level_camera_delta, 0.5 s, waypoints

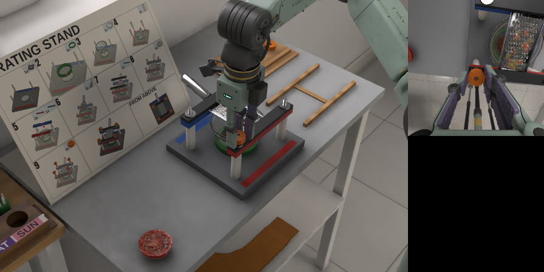R 68 741 798, 0 100 0, 58 0 81, 29. Base. Camera 882, 0 68 73, 100 0 0

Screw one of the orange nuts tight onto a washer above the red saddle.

R500502500500590500511 B500500500
